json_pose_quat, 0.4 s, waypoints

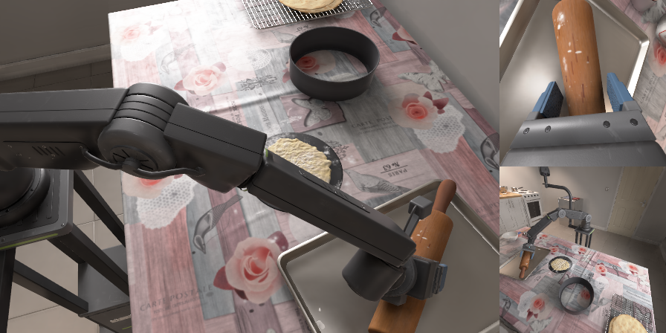R 614 -275 49, 66 10 -74, 60 -67 44, 74. Camera 323 -395 637, 12 55 -82, 96 -27 -4
{"arm": {"position": [0.614, -0.275, 0.049], "rotation": [0.100, 0.847, 0.392, 0.345], "gripper": 0.074}}

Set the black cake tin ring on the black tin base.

{"arm": {"position": [0.576, -0.276, 0.096], "rotation": [0.097, 0.844, 0.398, 0.345]}}
